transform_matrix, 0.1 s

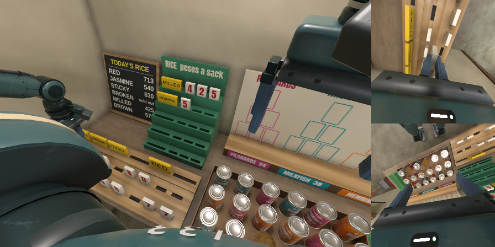R 288 3 471, 0 0 -100, 0 100 0, 110. L 217 577 173, 0 0 -100, -99 -17 0, 11. Base. Head 34 43. Camera 98 47 624, 60 41 -68, 56 -83 0
right matrix: -1.000 0.000 0.000 0.288 0.000 1.000 0.000 0.003 0.000 0.000 -1.000 0.471; gripper: 0.110
left matrix: 0.169 -0.986 -0.002 0.217 -0.986 -0.169 0.002 0.577 -0.003 0.001 -1.000 0.173; gripper: 0.011
base: 0.000 0.000 0.000
head: 0.599 0.749

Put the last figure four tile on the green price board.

left matrix: 0.168 -0.986 -0.002 0.256 -0.986 -0.168 0.000 0.545 0.000 0.002 -1.000 0.185; gripper: 0.007
head: 0.598 0.748
